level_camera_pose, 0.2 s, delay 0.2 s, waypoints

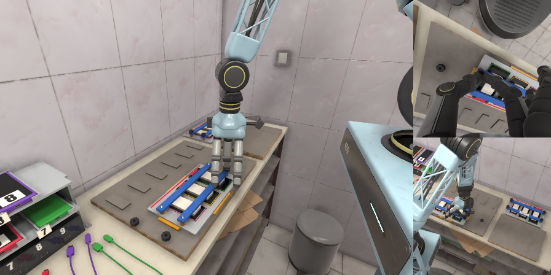R 68 370 583, 1 100 0, -12 0 -99, 0, tips 0 -12 176, 30 117 163, 0 9 178, -30 114 166. Camera 447, 0 43 90, 100 -1 0
R517592396501600500488500401000t500500500i500500500m500500500r500500500

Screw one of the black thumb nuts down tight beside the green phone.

R517593396501600500427500432000t500514493i500487508m500478488r500487508
